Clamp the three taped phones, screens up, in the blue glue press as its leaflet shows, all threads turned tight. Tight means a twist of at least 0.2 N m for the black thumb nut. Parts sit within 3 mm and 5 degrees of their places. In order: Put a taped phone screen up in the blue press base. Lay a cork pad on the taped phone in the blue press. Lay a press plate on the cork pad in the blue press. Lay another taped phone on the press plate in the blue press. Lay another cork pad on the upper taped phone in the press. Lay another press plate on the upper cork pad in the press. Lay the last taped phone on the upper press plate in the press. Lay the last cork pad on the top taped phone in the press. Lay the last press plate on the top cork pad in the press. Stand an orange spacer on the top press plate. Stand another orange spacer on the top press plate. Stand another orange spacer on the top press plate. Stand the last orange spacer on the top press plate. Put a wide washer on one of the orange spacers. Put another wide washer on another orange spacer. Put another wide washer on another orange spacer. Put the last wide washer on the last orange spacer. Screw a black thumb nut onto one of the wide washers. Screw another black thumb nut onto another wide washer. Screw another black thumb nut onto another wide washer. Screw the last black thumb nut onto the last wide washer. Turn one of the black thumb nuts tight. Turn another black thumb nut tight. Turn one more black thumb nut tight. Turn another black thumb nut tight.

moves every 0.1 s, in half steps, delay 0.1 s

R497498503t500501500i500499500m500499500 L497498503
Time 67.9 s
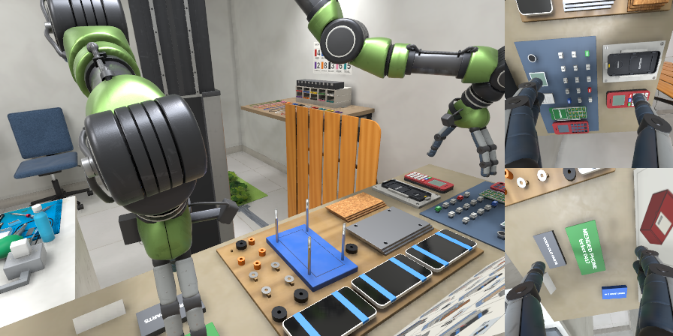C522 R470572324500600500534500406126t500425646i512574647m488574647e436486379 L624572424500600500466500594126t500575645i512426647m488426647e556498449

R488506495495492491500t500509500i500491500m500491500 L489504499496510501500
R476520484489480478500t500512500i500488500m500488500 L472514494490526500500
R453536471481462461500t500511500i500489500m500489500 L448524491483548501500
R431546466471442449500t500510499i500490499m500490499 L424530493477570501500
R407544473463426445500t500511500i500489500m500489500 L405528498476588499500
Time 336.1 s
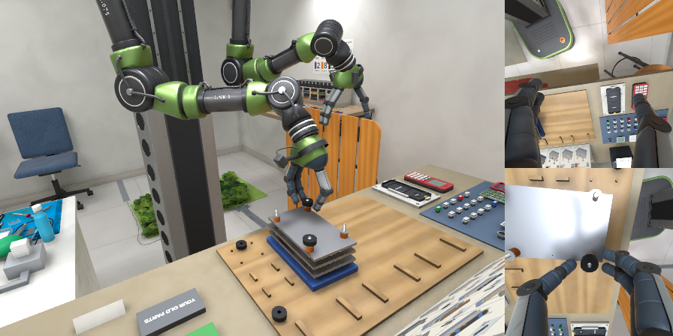C522 R525580399499600500437499578036t500473645i512527647m488526647e431517435 L567551473500600500597500526126t500575645i512426647m488426647e487516523

hold
hold
hold
R498500501500502500500t500508500i500492500m500491500
R500500503500504500500t500511500i500488500m500488500
Rt500506500i500495500m500495500
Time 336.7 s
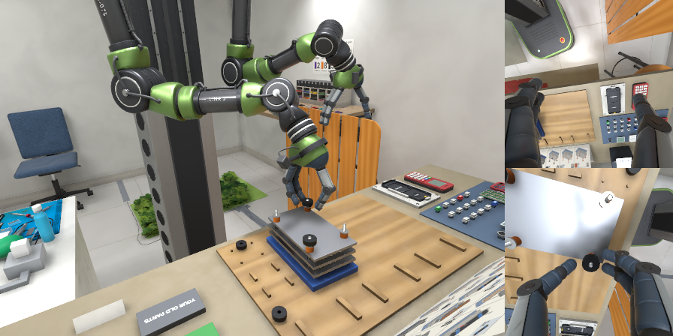C522 R525580399501600500431501572033t500474645i512525647m488525647e430517435 L567551473500600500597500526126t500575645i512426647m488426647e487516523

R500500503500504500500t500507498i500494498m500493498
Rt500514494i500488495m500488495
R500498500500504500500t500518492i500485494m500485494
R500498500500520500500t500516493m500487495
R500496500500540500500t500517492i500484494m500486494
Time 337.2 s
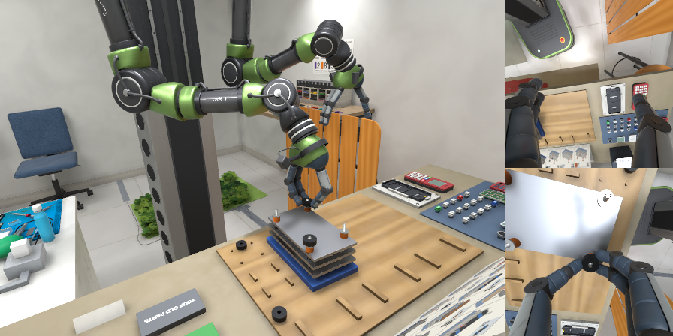C522 R525580399501600500433501574016t500484644i512518646m488516646e430517435 L567551473500600500597500526126t500575645i512426647m488426647e487516523

R498496501500556500500t500519491i500482493m500483493
R498496501500562500500t500522489i500480492m500481492
R497496500500564500500t500523489i500479492m500481492
R497496500500562500500t500523488i500478491m500485494
R496496501500544500500m500488495
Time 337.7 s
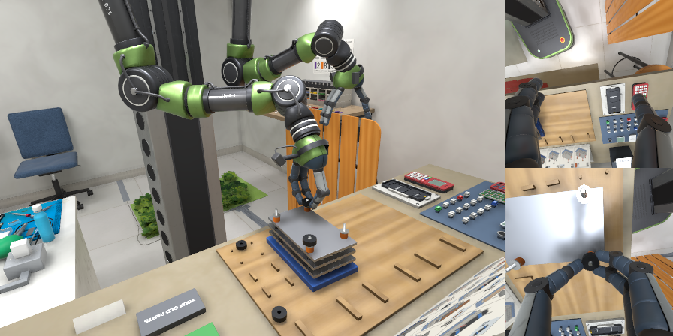C522 R526580399501600500461500592013t500485644i512518646m488511644e435516435 L568551473500600500597500526126t500575645i512426647m488426647e487516524

R496496501500526500500
hold
hold
Ri500479491m500485493
hold
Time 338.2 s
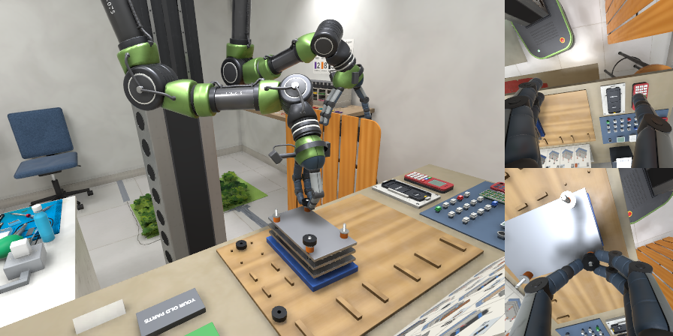C522 R526580399500600500480500598013t500485643i512517646m488513645e438515434 L567551473500600500597500526126t500575645i512426647m488426647e487516524

R498498501499508498500
R497498503499522498500
R497498503500526500500
R498498504500520500500
R500498503
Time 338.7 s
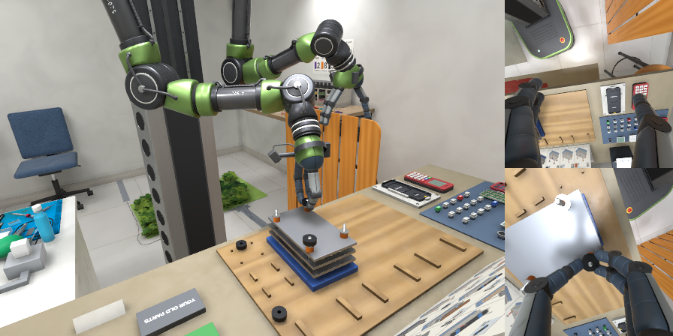C522 R525580399501600500489500599013t500485643i512516646m488513645e439515434 L567551473500600500597500526126t500575645i512426647m488426647e487516524

hold
hold
R500498503500500500500t500518492i500485494m500488495
R500498503500496500500t500506498i500495499m500496499
Rt500499500i500501500m500501500
R500494503t500498500i500502500m500502500
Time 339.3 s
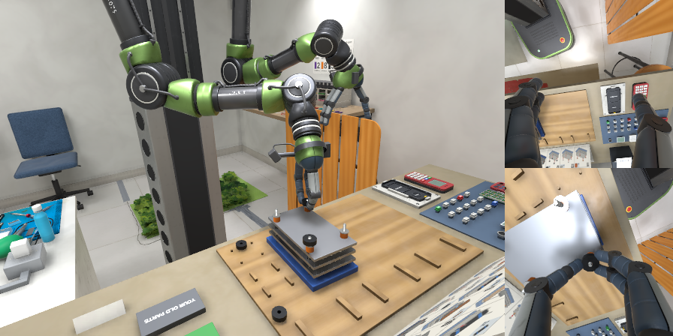C522 R525580399500600500490500600014t500484644i512517646m488514645e439515434 L567551473500600500597500526126t500575645i512426647m488426647e487516524

R500474503500502500500t500497500i500503500m500503500
R496452498t500501500i500499500m500500499
R488434476500498500500t500498499i500502499m500503500
R475436448500490500500t500498500i500503500m500505501
R463458414500482500500t500496501i500504500m500506501
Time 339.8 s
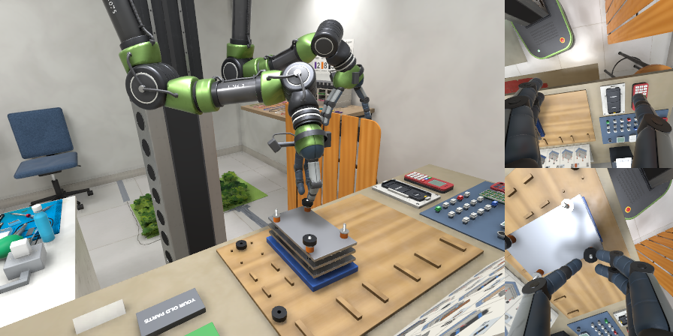C522 R525573398500600500489500599020t500481644i512519646m488516645e439515434 L568551473500600500597500526126t500575645i512426647m488426647e487516524

R455486392500478500500t500496501m500505501
R451508377500478500500t500497501
R450518370499478498500t500498501m500503501
R449520369499478498500
R448524371497476500500i500501500
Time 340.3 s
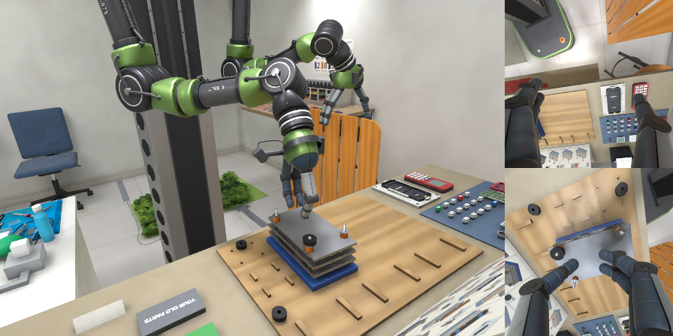C522 R516571375500600501475499597029t500476645i512523646m488523646e435516431 L567551473500600500597500526126t500575645i512426647m488426647e487516524

R448528374497476500500
R451534377497474500500
R454548385499474498500
R458558399499476498500
R470562429499480498500
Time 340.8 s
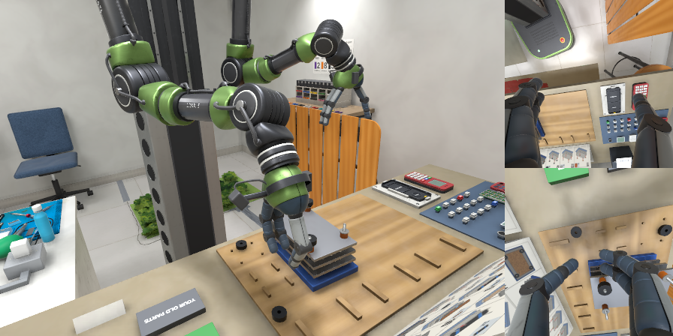C522 R507579350500600501458499591030t500476645i512523646m488523647e435515424 L567551473500600500597500526126t500575645i512426647m488426647e487516524

R481556458497486500500
R492538484
hold
R498506501499498498500
R498500501
